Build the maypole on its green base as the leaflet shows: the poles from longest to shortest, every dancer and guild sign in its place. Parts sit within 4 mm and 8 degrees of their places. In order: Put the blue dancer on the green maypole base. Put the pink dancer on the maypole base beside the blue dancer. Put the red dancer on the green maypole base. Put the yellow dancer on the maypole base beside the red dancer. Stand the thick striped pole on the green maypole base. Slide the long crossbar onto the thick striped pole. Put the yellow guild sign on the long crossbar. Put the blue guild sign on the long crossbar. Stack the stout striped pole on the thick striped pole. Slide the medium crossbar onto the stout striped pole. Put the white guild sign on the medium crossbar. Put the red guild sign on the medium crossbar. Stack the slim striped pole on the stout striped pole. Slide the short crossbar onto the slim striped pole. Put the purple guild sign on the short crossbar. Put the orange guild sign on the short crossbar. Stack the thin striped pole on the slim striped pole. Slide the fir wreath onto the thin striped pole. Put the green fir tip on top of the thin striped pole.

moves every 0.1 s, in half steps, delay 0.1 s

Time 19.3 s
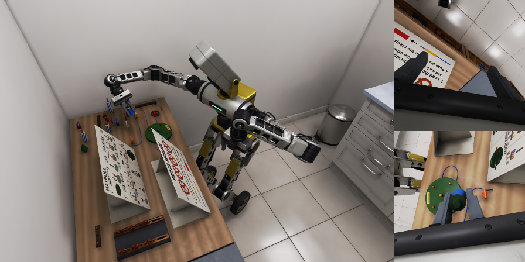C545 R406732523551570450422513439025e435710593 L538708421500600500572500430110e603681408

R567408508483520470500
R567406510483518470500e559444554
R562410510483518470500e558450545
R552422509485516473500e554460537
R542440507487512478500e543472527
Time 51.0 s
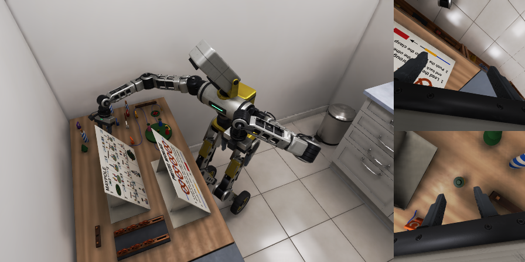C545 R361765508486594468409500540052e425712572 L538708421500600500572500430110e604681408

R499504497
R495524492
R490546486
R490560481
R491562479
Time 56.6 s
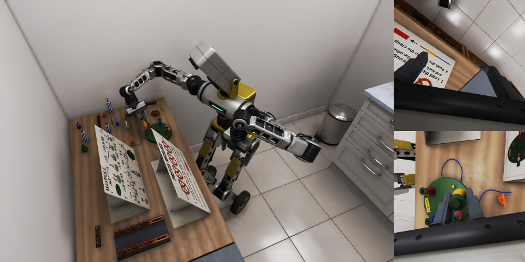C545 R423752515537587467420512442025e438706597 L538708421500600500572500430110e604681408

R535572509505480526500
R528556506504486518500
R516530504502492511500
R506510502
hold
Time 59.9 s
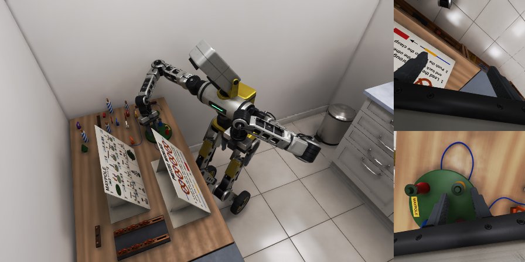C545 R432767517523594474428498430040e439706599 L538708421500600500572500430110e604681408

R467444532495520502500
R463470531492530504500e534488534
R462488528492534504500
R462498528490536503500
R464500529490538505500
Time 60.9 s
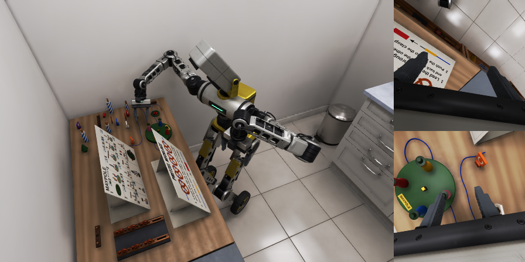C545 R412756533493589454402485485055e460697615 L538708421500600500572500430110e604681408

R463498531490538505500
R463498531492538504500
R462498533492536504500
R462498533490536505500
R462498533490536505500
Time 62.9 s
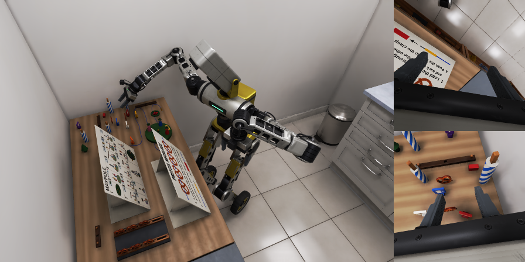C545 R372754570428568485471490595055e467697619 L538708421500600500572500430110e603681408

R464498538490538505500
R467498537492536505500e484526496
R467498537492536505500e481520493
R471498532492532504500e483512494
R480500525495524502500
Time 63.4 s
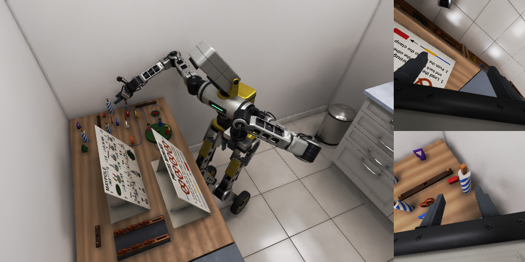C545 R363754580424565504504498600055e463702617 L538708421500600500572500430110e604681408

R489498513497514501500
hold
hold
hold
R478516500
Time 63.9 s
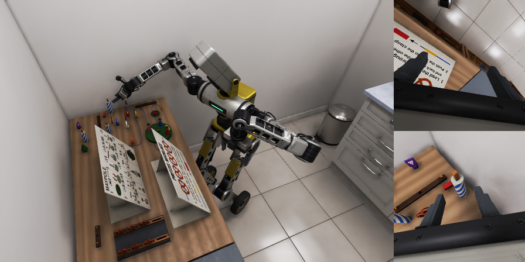C545 R361753581424564508510500599055e461702616 L538708421500600500572500430110e604681408

R456534503
R442548502
R443548504
R454540504
R466528504
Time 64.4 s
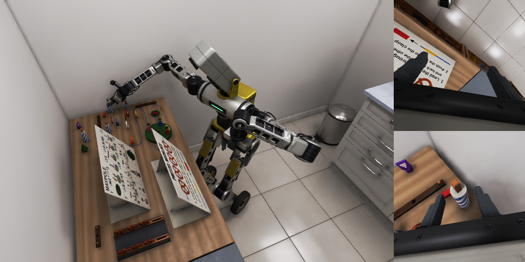C545 R349763582424565508510499599055e452704611 L538708421500600500572500430110e604681408

R482514502
hold
hold
R502500501500500500460
R501500503498500499460
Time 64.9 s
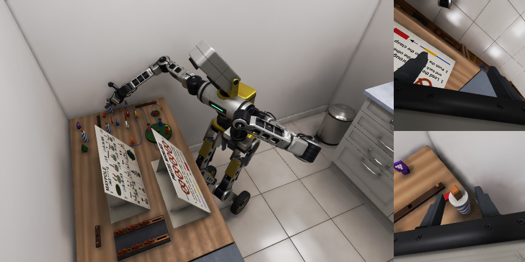C545 R346766582424564508510499599055e448705608 L538708421500600500572500430110e604681408

R499500502500500500460
R500500500500500500490
R501500498500500500490
R500500500500500500490
hold
hold
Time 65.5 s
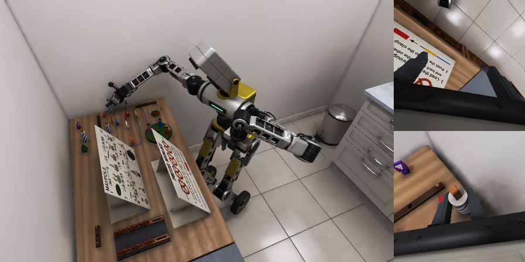C545 R346766582424565508510500599028e448705608 L538708421500600500572500430110e604681408

hold
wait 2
R500476500
R503450497500498500500
R515428489499490502500
R529426474499480502500
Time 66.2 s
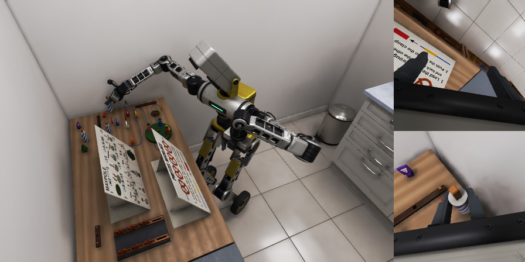C545 R347757581424564506507500600028e452704610 L538708421500600500572500430110e604681408

R543444465500470500500
R552466458500464500500e545496528
R557478455500462500500
R557482455498462499500
R557484455498462499500
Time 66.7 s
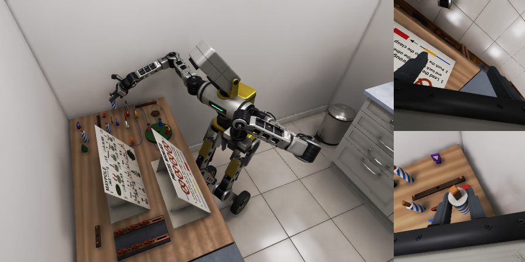C545 R359747572425564485480500598028e461702616 L538708421500600500572500430110e604681408

R560486454500462500500
R560488454501460498500
R560490454501460498500e530502511
R562494455500462500500
R564496454500462500500
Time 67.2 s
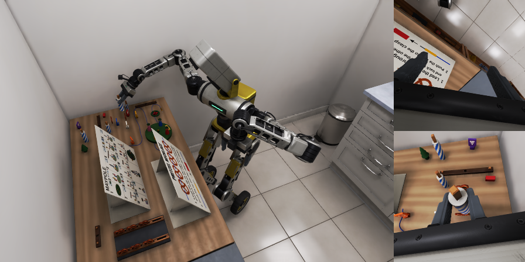C545 R375744560435564460447500585028e471699620 L538708421500600500572500430110e604681408

R564496454500462500500
R564496454500462500500
R564496455500462500500e519526507
R563498457501460498500
R563498457501460498500
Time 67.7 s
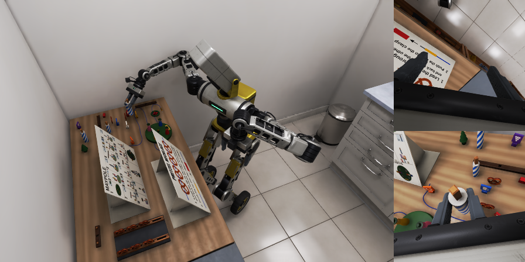C545 R394742547455564438419500559028e478704623 L538708421500600500572500430110e604681408

R566498456500462500500
R565496458498462499500
R565496458498462499500
R565496458500462500500e493514497
R567496459500462500500e491516496
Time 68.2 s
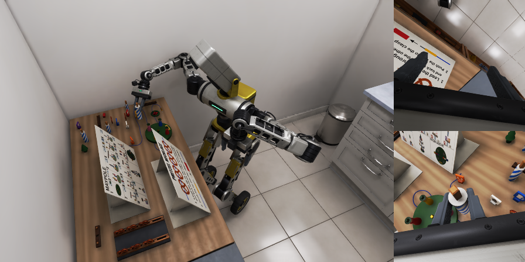C545 R412742536479564426404500527028e479707623 L538708421500600500572500430110e604681408

R567496459500462500500e485512494
R563496462501464498500e482506496
R555496467501468498500
R541496475500476500500
R525498486500486500500
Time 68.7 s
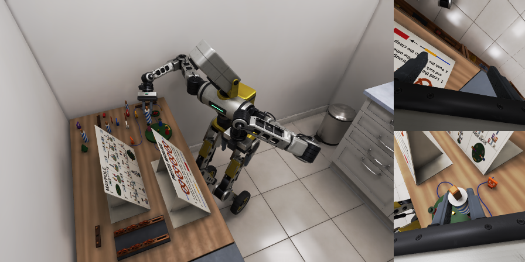C545 R426740527501565424400500499028e475709622 L538708421500600500572500430110e603681408

hold
hold
hold
R517514500
R534530500500498500500
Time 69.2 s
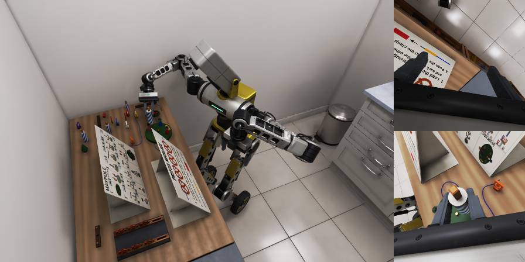C545 R430742526504565424400500495028e475709622 L538708421500600500572500430110e603681408

R540538500
R536540501
R525540501
R512538502e508506501
R504536501
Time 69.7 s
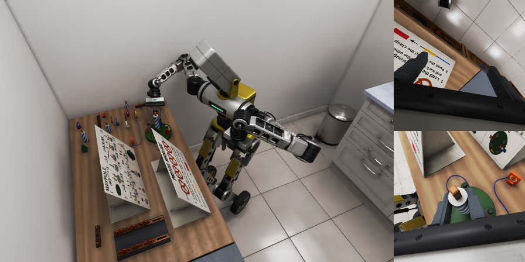C545 R437751526505565424400500494028e480709623 L538708421500600500572500430110e603681408

R500532500
R500522500
R500514500
R500512500
R500510500
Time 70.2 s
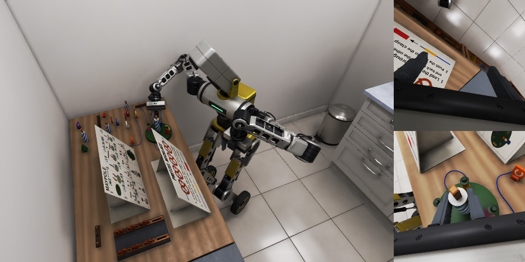C545 R437758526504565424400500494028e480710623 L538708421500600500572500430110e603681408

hold
R502502501
hold
hold
R500508500
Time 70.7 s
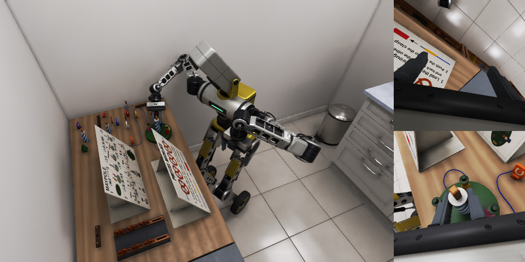C545 R437759526504565424400500494028e480710623 L538708421500600500572500430110e603681408

R500516500
R500514500
R500508500500498500515
hold
R500500500500500500500
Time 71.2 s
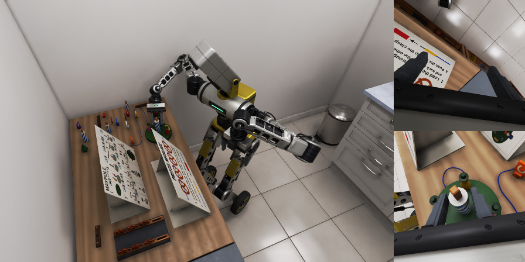C545 R437761526505565424400500493043e479710623 L538708421500600500572500430110e603681408

hold
hold
hold
R500486517
R498472533
R498462546
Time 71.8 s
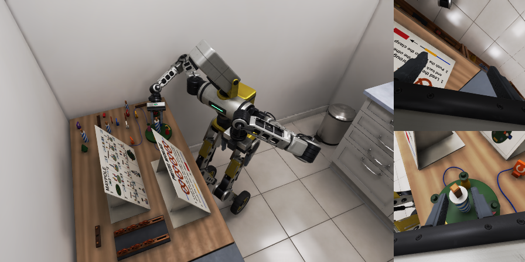C545 R437759528505565424400500494043e480710623 L538708421500600500572500430110e603681408

R496458550e547512505
R495450560e548510503
R489444569
R477444568
R463448565
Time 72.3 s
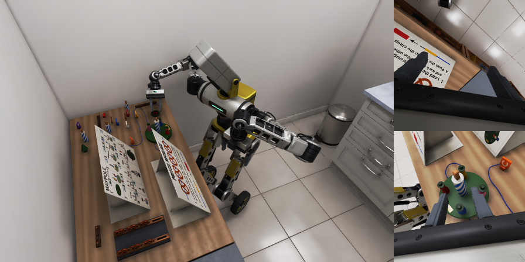C545 R435746544505565424400500494043e493711624 L538708421500600500572500430110e603681408

R451450563
R448454559
R456462548e471498498
R467472537
R482484521
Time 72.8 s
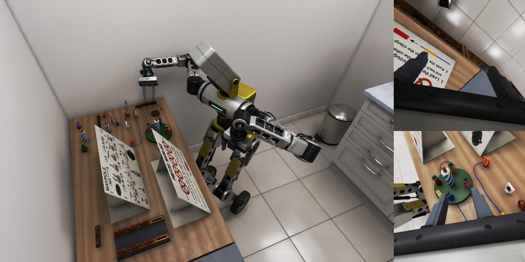C545 R424734559505564424400500493043e489709624 L538708421500600500572500430110e604681408

hold
hold
hold
B500500504
B500500517
B500500534
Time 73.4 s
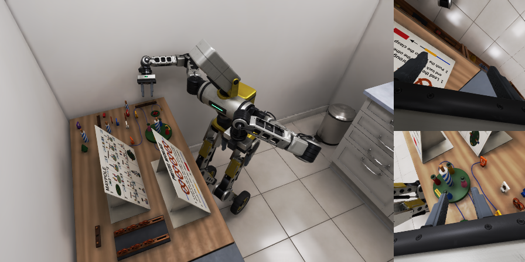C545 R422733561505565424400500493043e487709624 L539708421500600500572500431110e604681408

R499500497 L503500499 B500500549
R500500496 B500500560
B500500566
B500500566
B500500561
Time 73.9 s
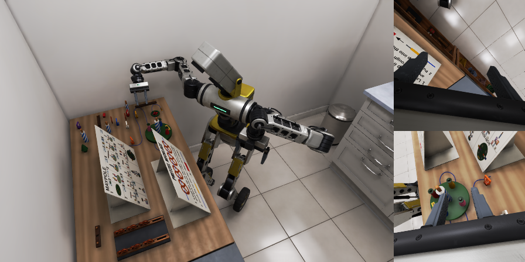C545 R416733534521565427404500473043e464709608 L560708422500600500585500447110e629681425

B500500550
B500500535
R499500502 B500500518
R500500503
R499500504 L497500500
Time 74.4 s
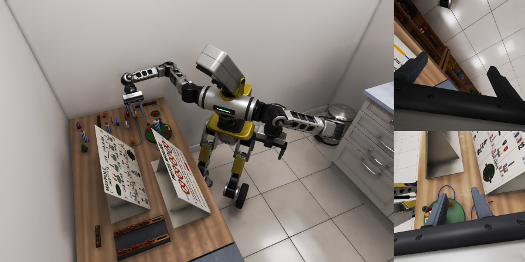C545 R416733516531565430409500460043e455709598 L573708425499600500591500459110e639681435

hold
hold
hold
R472510508509502505500
R440520518518502510500
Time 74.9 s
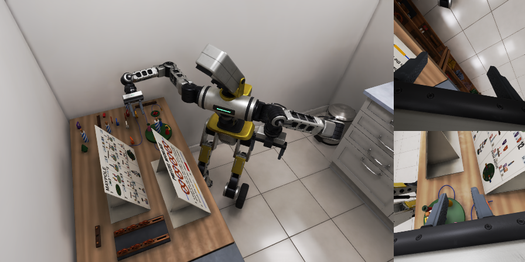C545 R416733517531565430408500460043e455709599 L572708425500600500591500459110e638681435

R415528525527502512500
R400534531531504516500
R393536533534504519500
R391536533534504519500e440488454
R391534533534506519500
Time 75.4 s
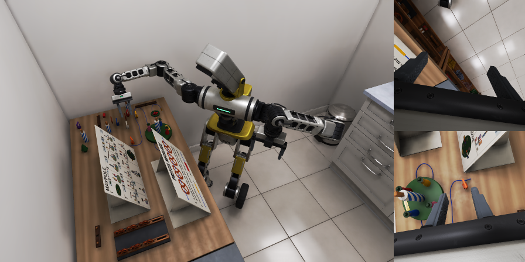C545 R393740524520582447408498462043e443703591 L572708425500600500591500459110e638681435

R392534534534506519500
R392534534535506517500
R392534534534504519491
R395542534536504520500
R402550532536504520500
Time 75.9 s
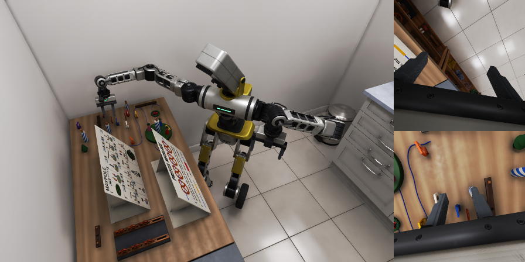C545 R365749532505596474407495465038e428701576 L572708425500600500591500459110e639680435

R413564528536504520500
R424574527534504519500
R441570523530504517500
R456556518522504514500
R475532510513502509500
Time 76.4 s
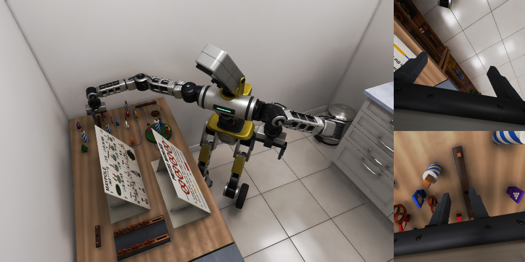C545 R342768540488599506406491466034e418706555 L572708425500600500591500459110e639680435

R490512502
hold
hold
R497516503
R495534509
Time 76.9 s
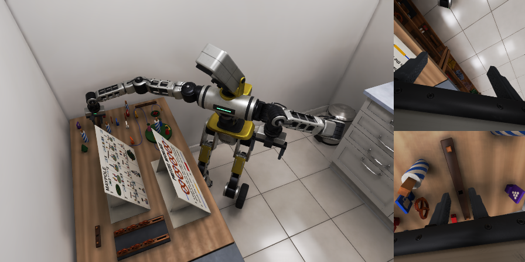C545 R340770541485598510407490466034e417707554 L572708425500600500591500459110e639680435

R494544508
R493544505
R495536503
R497526503
R499512502
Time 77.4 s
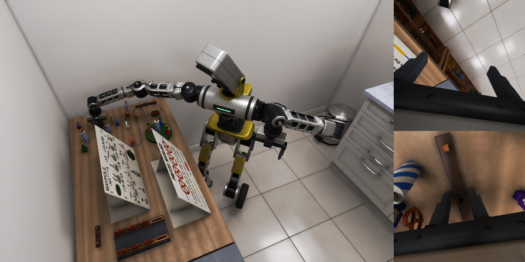C545 R339781543485598510407490466034e416711548 L572708425500600500591500459110e639680435

hold
hold
R500500500500500500466
hold
hold
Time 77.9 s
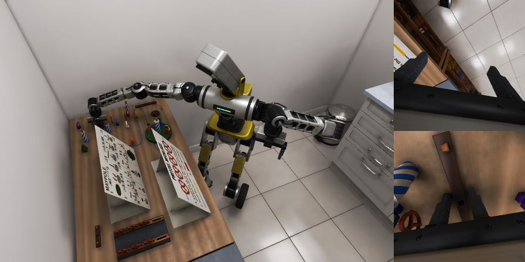C545 R339782543485598510407490466032e416711548 L572708425500600500591500459110e639680435

hold
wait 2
R500476500
R500450500
R505422497
R512410492
